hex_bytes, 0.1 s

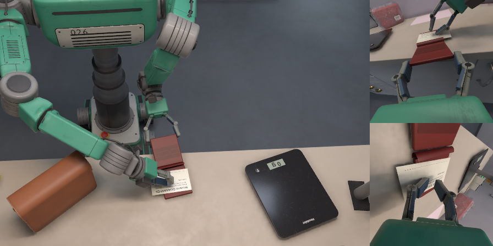R 29 1132 505, 69 73 3, 73 -69 3, 16. L 11 1134 665, 25 25 -94, -97 0 -25, 89. Base. Camera 2060, 6 84 54, 100 -8 0

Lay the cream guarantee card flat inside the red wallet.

800800800800800800DC882F7F88038047AC7FD424800800800
